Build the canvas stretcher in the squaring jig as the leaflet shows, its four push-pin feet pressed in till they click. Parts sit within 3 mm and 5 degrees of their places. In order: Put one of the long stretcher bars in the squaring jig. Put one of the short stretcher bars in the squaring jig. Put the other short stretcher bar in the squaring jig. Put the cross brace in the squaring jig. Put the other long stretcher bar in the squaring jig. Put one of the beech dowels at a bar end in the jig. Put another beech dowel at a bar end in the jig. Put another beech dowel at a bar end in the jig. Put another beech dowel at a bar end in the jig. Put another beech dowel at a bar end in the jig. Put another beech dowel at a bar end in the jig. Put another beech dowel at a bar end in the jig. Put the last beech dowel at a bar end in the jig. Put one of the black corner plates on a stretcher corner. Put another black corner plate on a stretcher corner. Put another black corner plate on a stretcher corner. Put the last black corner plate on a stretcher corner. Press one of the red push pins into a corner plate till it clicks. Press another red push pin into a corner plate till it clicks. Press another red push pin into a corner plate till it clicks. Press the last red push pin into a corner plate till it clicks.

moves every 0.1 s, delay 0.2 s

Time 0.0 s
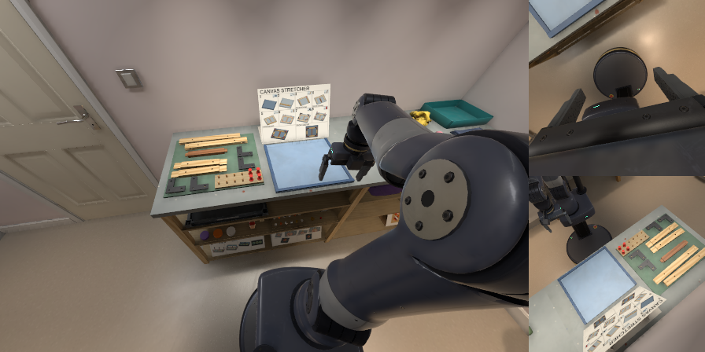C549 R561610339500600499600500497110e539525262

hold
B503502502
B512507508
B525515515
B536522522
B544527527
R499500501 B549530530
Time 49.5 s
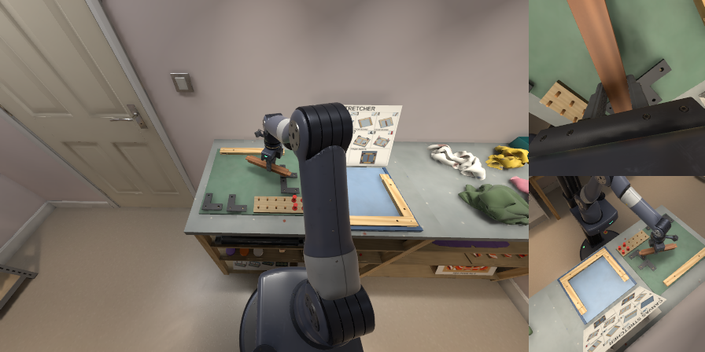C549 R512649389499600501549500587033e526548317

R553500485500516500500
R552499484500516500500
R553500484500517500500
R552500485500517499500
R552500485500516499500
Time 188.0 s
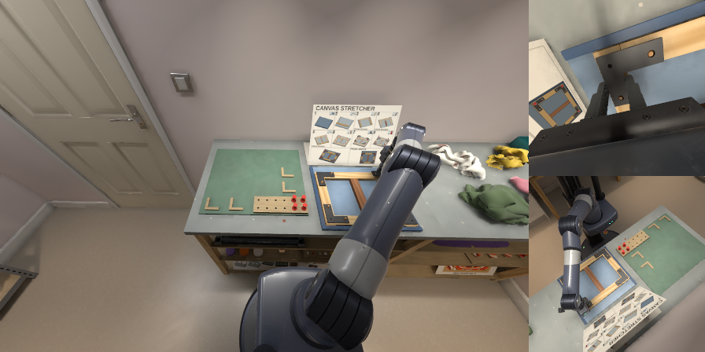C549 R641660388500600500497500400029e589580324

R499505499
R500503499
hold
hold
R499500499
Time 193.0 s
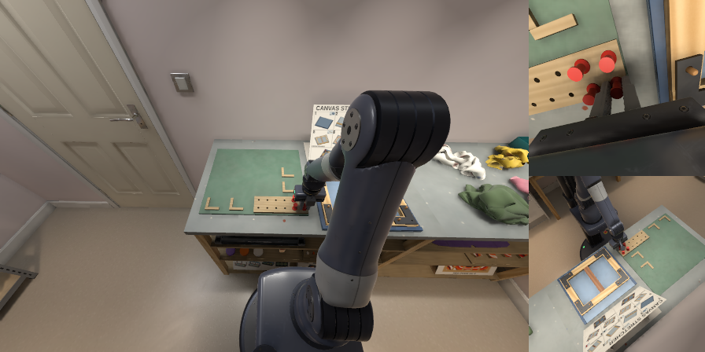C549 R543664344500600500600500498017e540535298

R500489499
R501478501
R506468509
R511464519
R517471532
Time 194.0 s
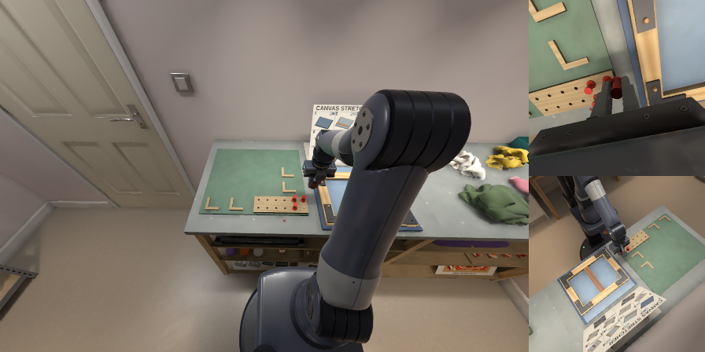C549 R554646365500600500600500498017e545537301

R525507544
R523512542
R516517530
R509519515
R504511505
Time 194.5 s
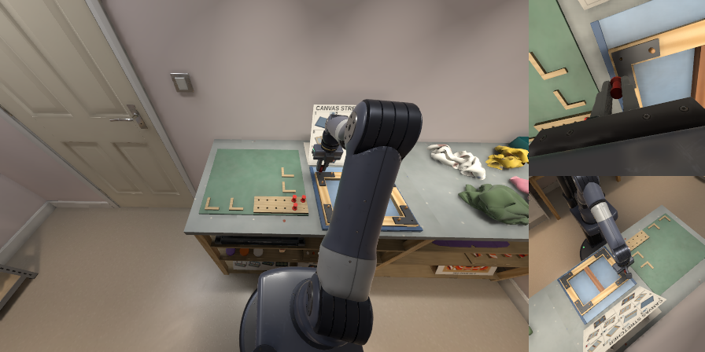C549 R567650388500600499600500498017e551550318

R501503500
hold
hold
R499503497
R499506495
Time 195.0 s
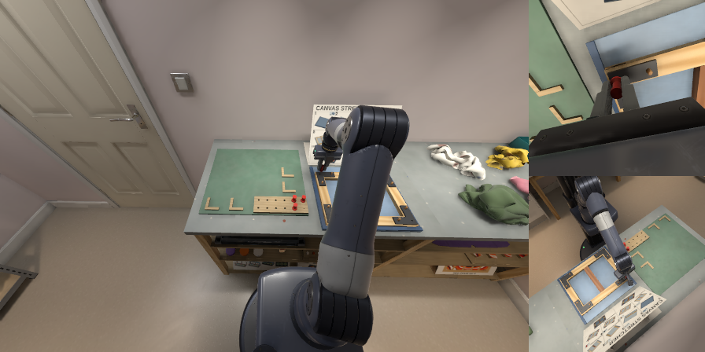C549 R569654391500600500600500498017e552552320

R499507495
R500507497
R500507499
R500507499
R500506499
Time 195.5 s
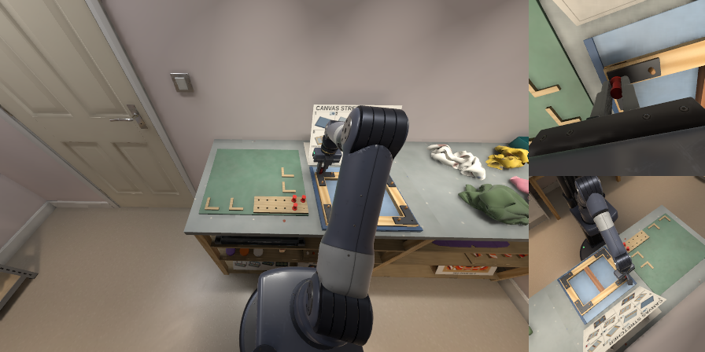C549 R568657390500600500600500498017e552552321

R500507499
R500509499
R500511499
R500512499
hold
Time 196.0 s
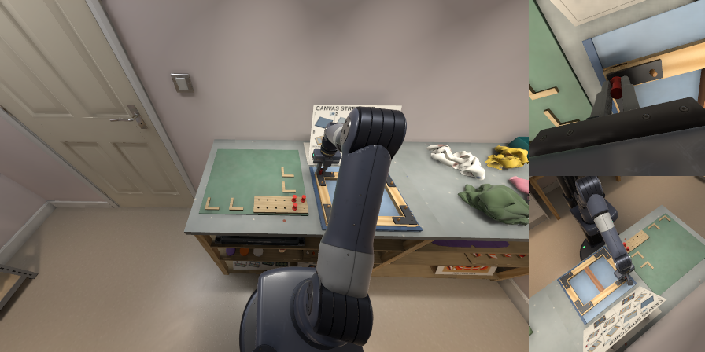C549 R568659390500600501600500498017e552553322

hold
R500513499
R500515499
hold
R500515498
hold
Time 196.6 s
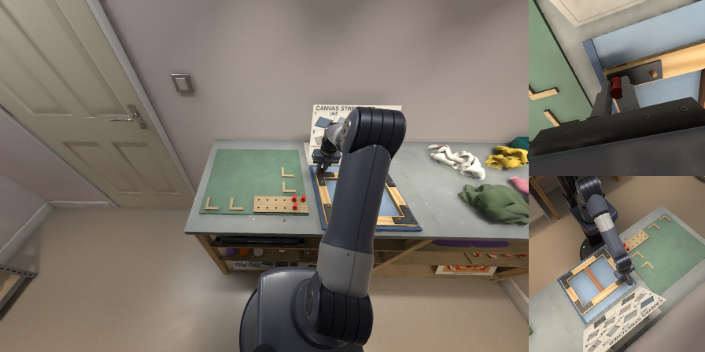C549 R568659391500600501600500498017e553553322

hold
R500516498
R500518498
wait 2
R500511498
R500505498
R500501498
R500497498
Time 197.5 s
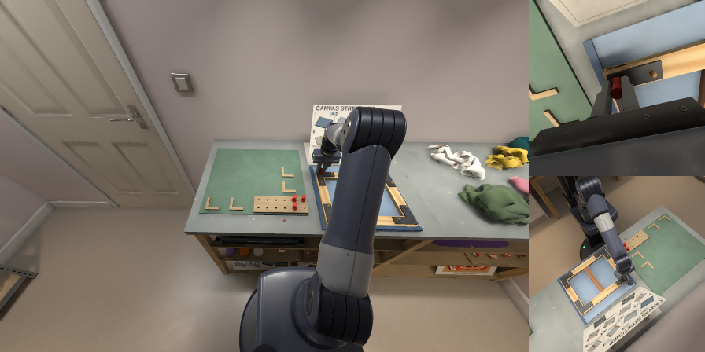C549 R568659390500600501600500498017e552553322

R501496498
hold
R501499500
R501499500
hold
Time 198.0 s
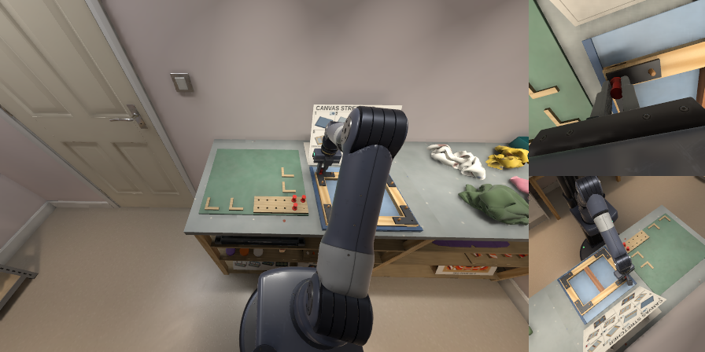C549 R568658390500600500600500498017e552553321

hold
hold
hold
R501500499
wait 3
R501501498502500499500
R501502498504500499500
R501504498
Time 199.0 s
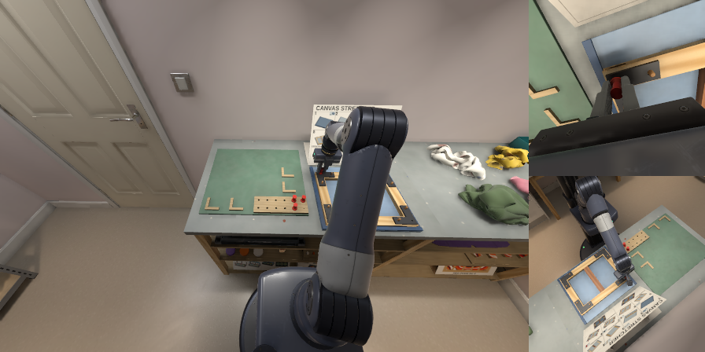C549 R569658390500600501600500498017e552552321

R501505499
R501508499
R501509499
R501510499
R501511499
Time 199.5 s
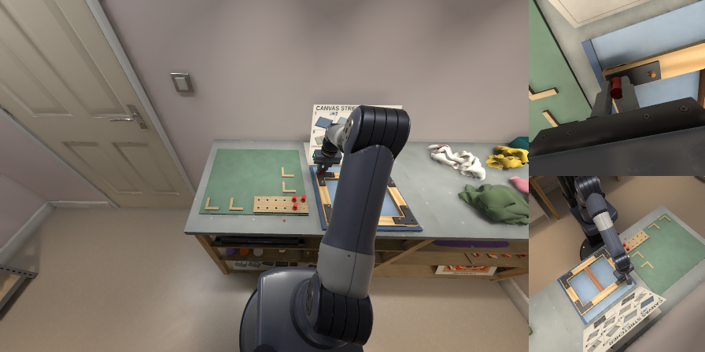C549 R569659390500600504600500498017e553552321

R501509499
hold
hold
R501504499
R501500499
R501499499
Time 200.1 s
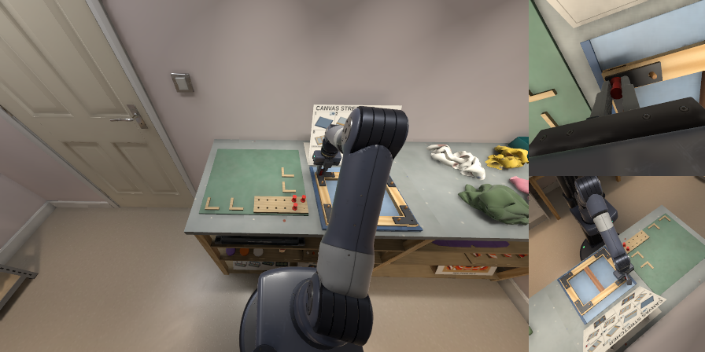C549 R569660390500600504600500498017e553553321

hold
hold
hold
R500500499500500500510
hold
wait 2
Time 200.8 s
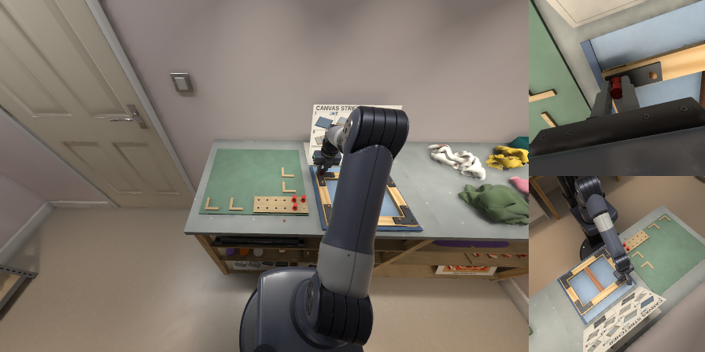C549 R569660390500600503600500498022e553552321

R500498498
R500490498
R499480497
R494470489500500500503
R487465479
R478473468
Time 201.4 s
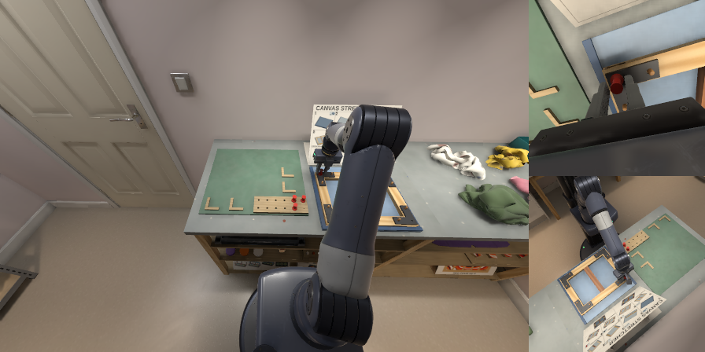C549 R569656389500600503600500498027e552550319

R471487459499500500500
R468497455498500500500
R468503454498500501500
R469509456498500501500
R472513460
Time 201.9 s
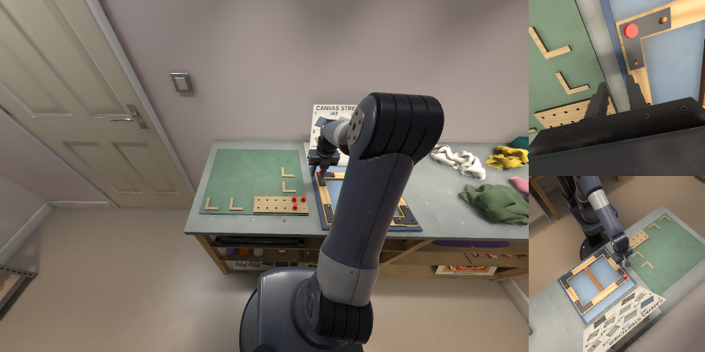C549 R554646369501600502600499498030e544536300

R480518471499500500500
R489519483
R495512493
R499504498
hold
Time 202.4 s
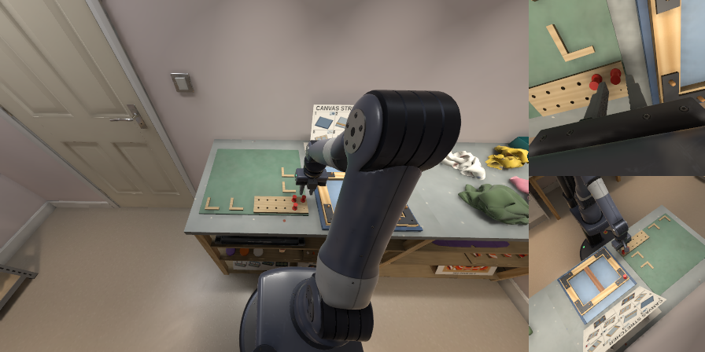C549 R544653355501600501600499498030e540534296

hold
hold
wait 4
R500509500
R500518500
R501521500
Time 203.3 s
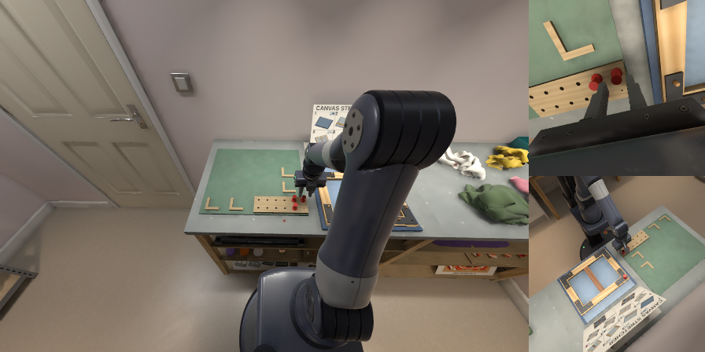C549 R543654354500600500600500498030e540534296

R501518500
R500512499
R500506499
hold
hold
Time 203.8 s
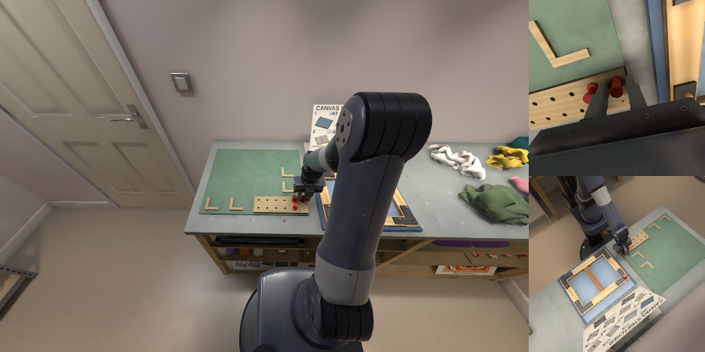C549 R543664354500600500600500498030e540538303

R500500499500500500470
hold
hold
hold
R501498500
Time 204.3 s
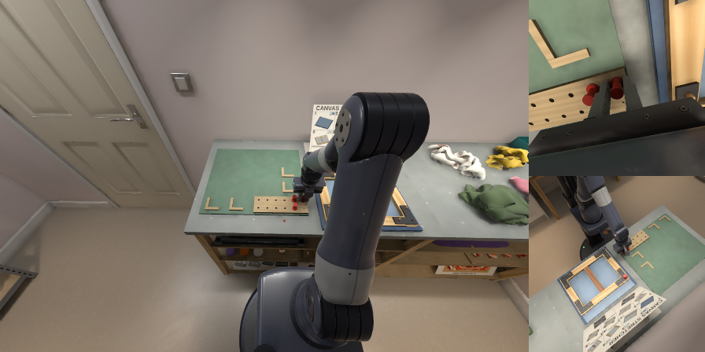C549 R543664354500600500600500498018e540538304

R501489500
R501478499
R505468494
R511464489
R520469480
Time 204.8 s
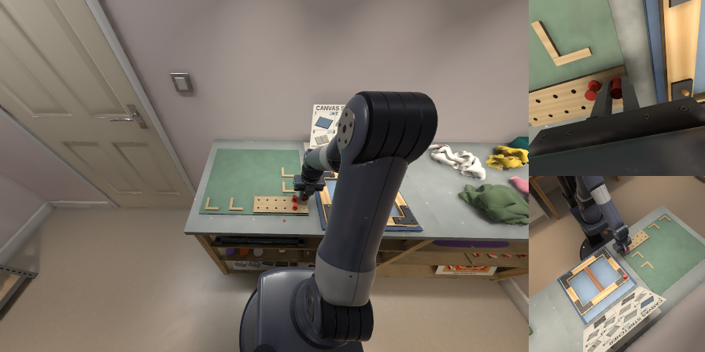C549 R543659354500600500600500498017e540536300

R528480473
R534490468
R534498468
R533507468
R529515472
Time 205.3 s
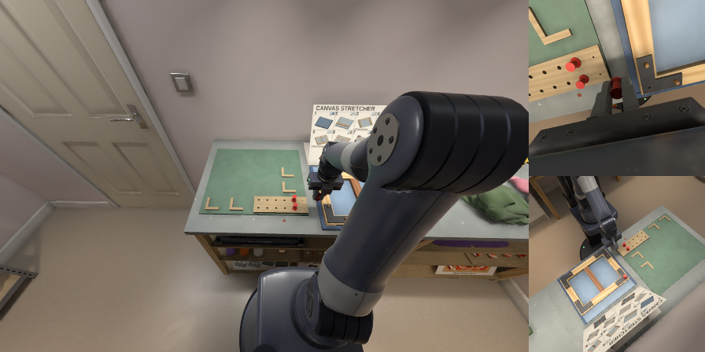C549 R555646343500600501600500498017e543529283

R520519482
R510518491
R503511497
R501504499
hold
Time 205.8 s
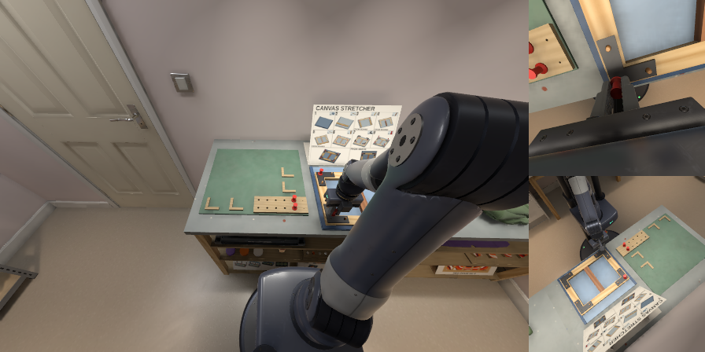C549 R567653331500600500600500498017e547529282

hold
R499503498
R499506496
R499508497
R500507499
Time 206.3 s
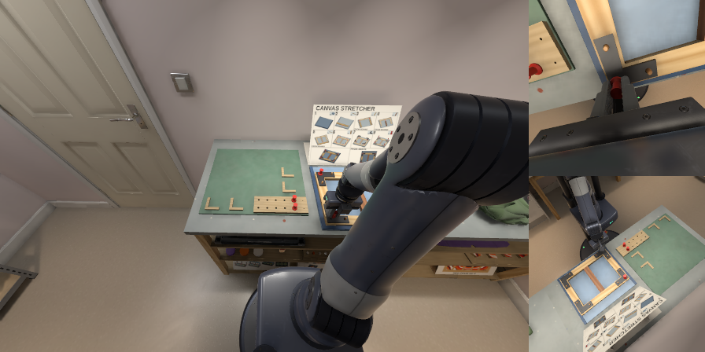C549 R567655330500600500600500498017e548529283

R500507500
R501507500
R500507500
R500508500
R500509500
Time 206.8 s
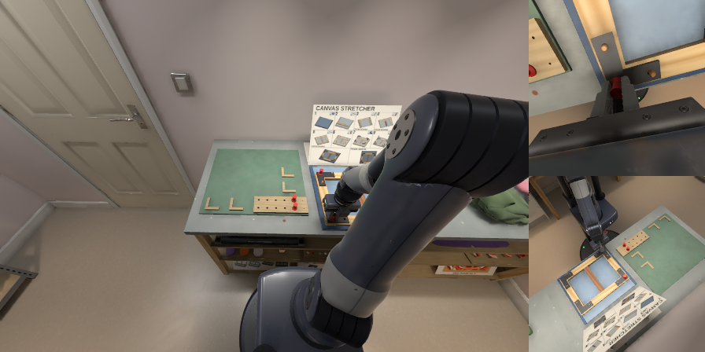C549 R567659330500600500600500498017e549531286

R500510499
hold
hold
R500503499
R500499499
hold
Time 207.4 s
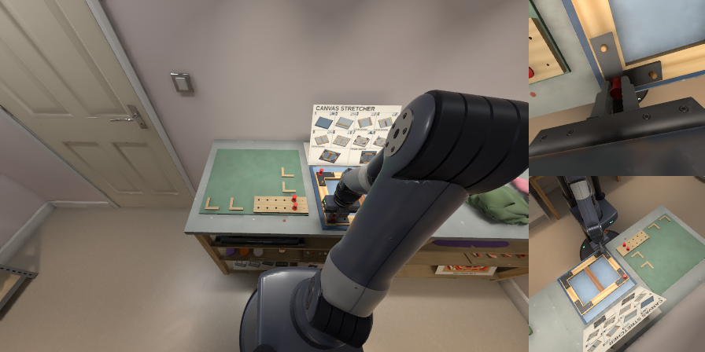C549 R567660330500600501600500498017e550531287

hold
hold
R500500500499500500510
hold
R500500500500500500500
hold
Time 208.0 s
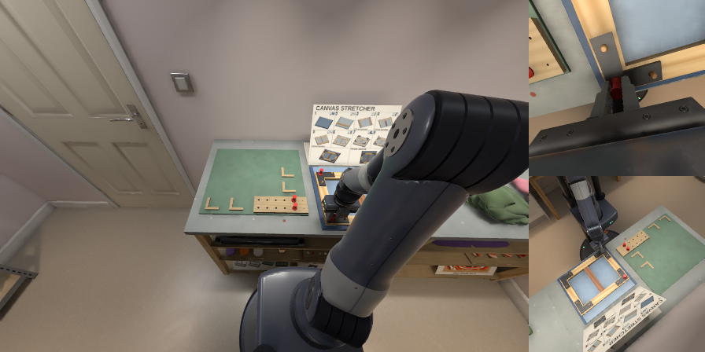C549 R567660330500600500600500498022e549531287

R500498499
R500489499
R499480500
R492471503500500500503
R483467507
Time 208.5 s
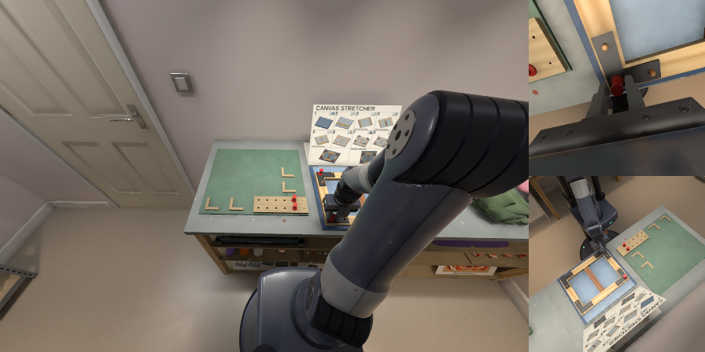C549 R566656330500600500600500498027e548529283

R471475512
R461487517
R455497519
R455504519
R457511517
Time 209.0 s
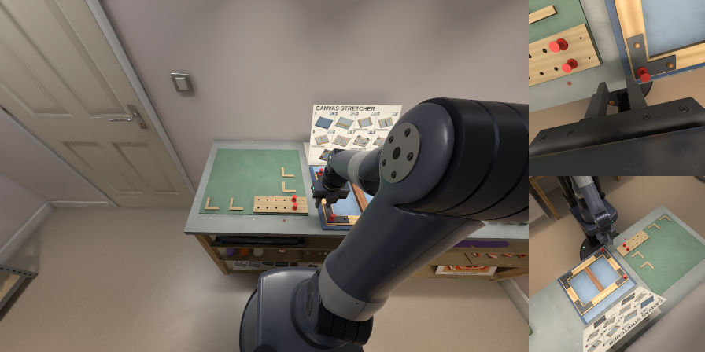C549 R552645336501600500600499498030e542527277

R461516516
R473519511
R487518506
R496511502
hold
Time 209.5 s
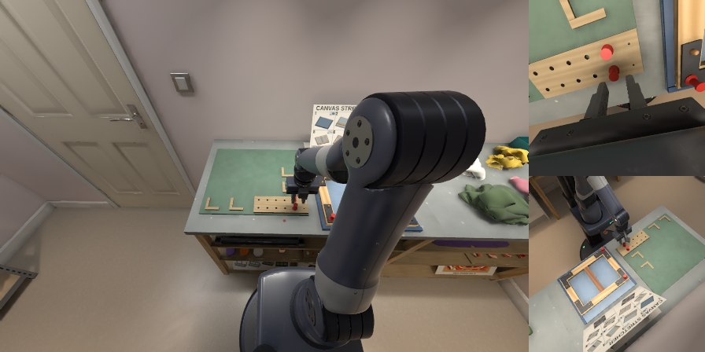C549 R534652344501600500600499498030e537530287

hold
R501510499
R501519499
R500521500
R500518500
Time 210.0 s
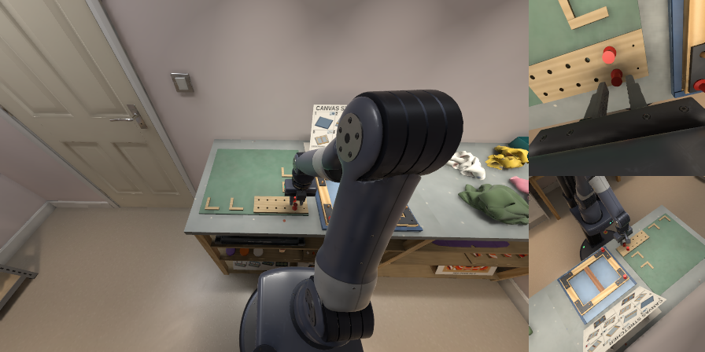C549 R533658345500600500600500498030e536533293

R500512499
R501506499
R501502499
hold
hold
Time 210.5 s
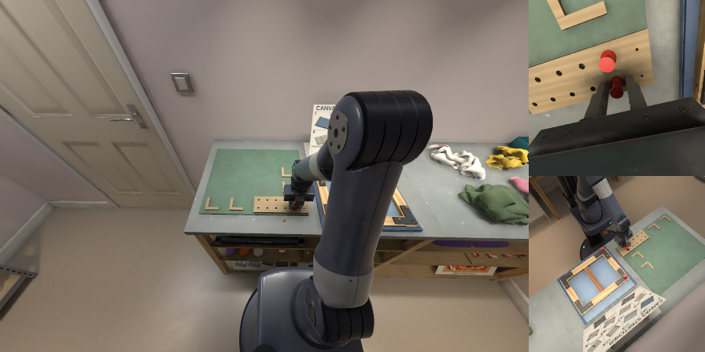C549 R533664345500600500600500498030e535535298

R500500500500500500470
hold
hold
hold
R501498499
R501489499
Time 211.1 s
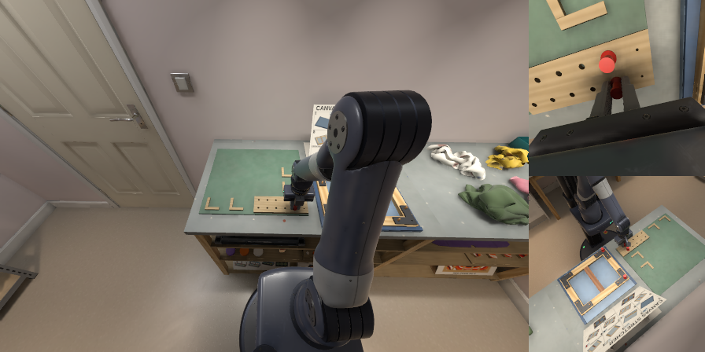C549 R533664345500600500600500498017e535535298

R502478500
R511468504
R523465508
R536472514
R544483517500500500500
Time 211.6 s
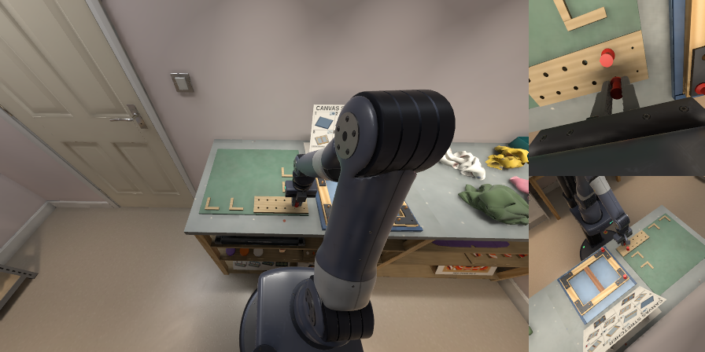C549 R535656345500600500600500498017e537532292

R548490519
R550494519
R552498519
R551500519
R551500520
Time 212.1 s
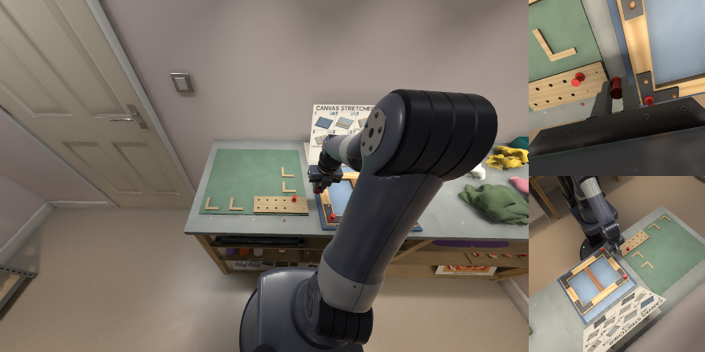C549 R560646355499600500600501498017e547533294

R550499520
R550499519
R550500519
R550500519
R551500519
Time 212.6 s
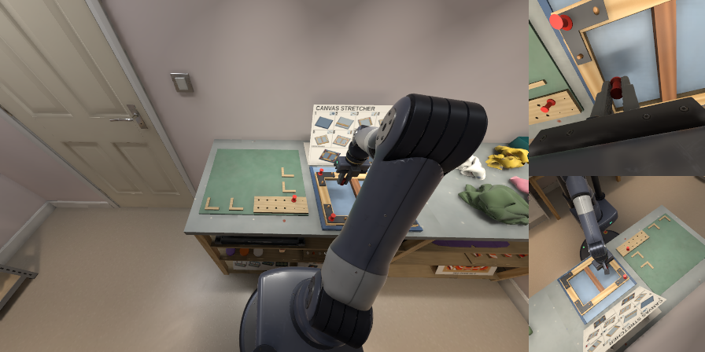C549 R585646365499600500600501498017e557539302

R549499518
R549499519
R549499519
R551500519
R549502519
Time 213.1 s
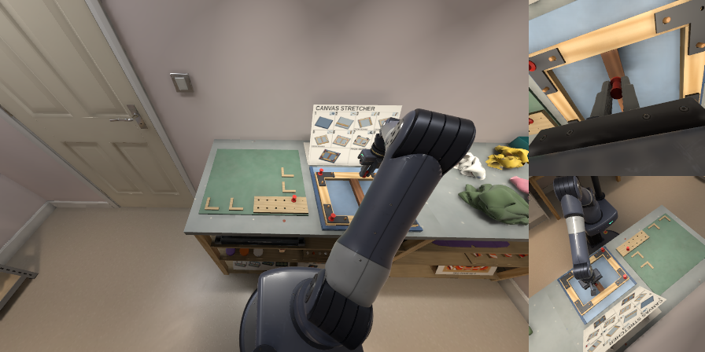C549 R615646376500600499600500498017e575554313

R549504519
R545507517
R542510516
R531514512
R519518507
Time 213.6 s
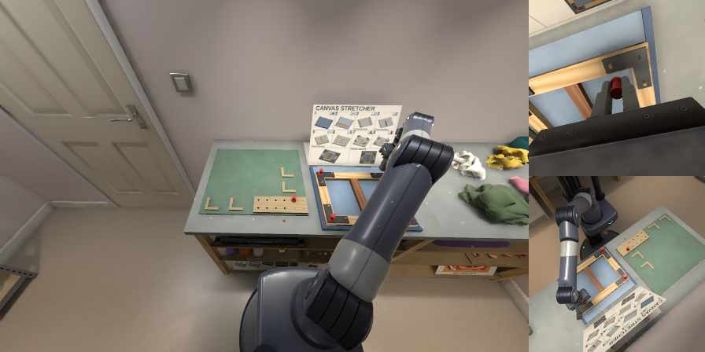C549 R641648386499600499600501498017e590579323

R509513503
hold
hold
hold
hold
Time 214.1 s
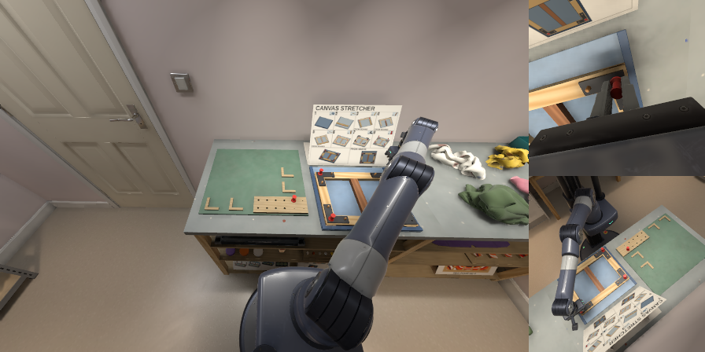C549 R649655389500600500600500498017e594590325

hold
hold
R499498499
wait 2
R498502497
R498505495
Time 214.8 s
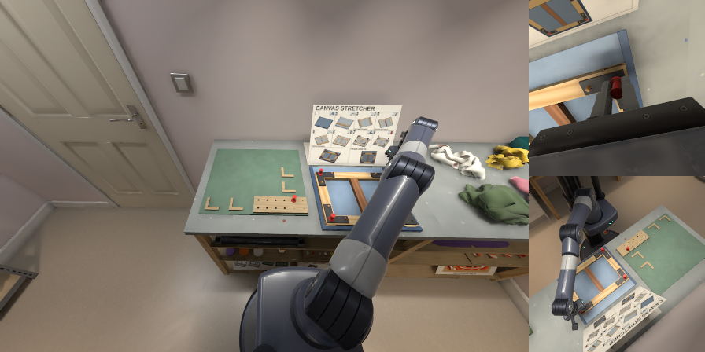C549 R648654389500600500600500498017e594590325

R499506495
R500507497
R500506499
R499506499
R499507499
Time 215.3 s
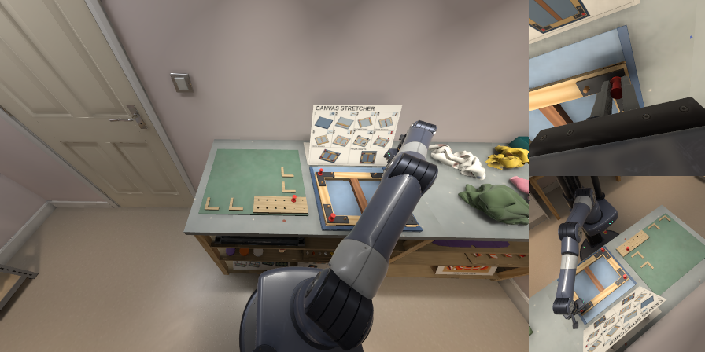C549 R648658388500600500600500498017e593588324

R499509499
R499510499
R499511499
hold
hold
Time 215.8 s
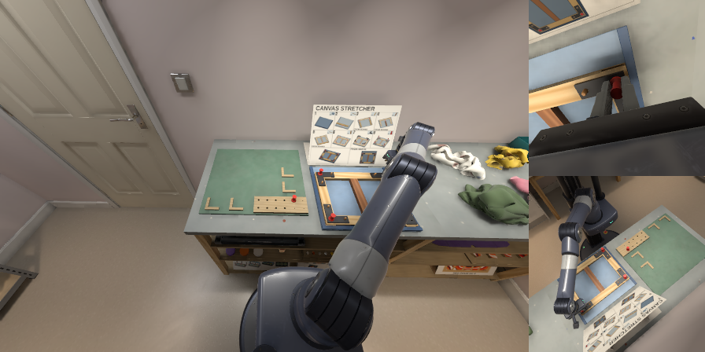C549 R648660388500600500600500498017e594588325

hold
R499502499
R499499499
R499498499
hold
hold
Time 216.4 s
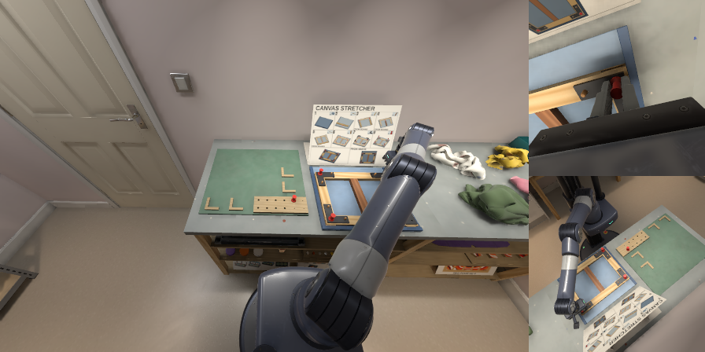C549 R648660388500600500600500498017e594589324

hold
hold
hold
R499499499500500500510
hold
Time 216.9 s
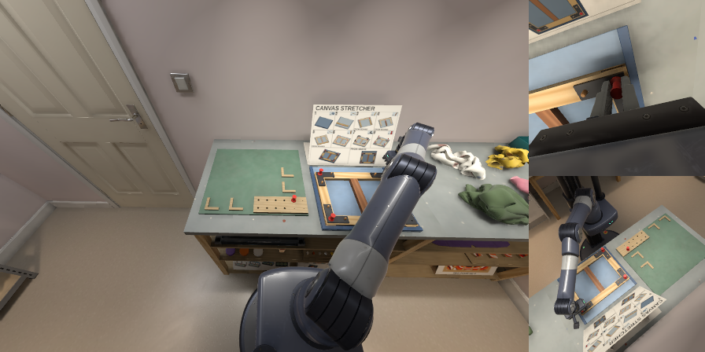C549 R648660388500600500600500498017e594588324

hold
hold
R500496499
R500482499
R498467498
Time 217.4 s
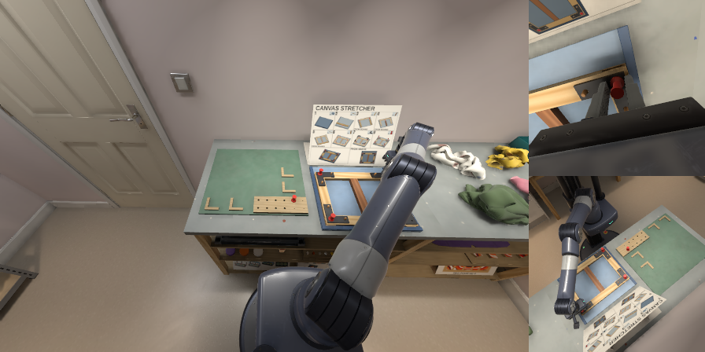C549 R648659388500600500600500498027e594589324

R488461495501500500503
R475464492
R463474489
R454485486
R451493484
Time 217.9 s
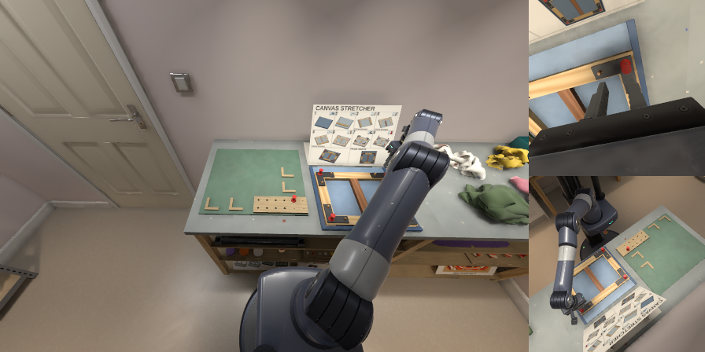C549 R641644386500600501600500498030e589576321

R450497484
R449500484
R449501484
R450502484
R450502484
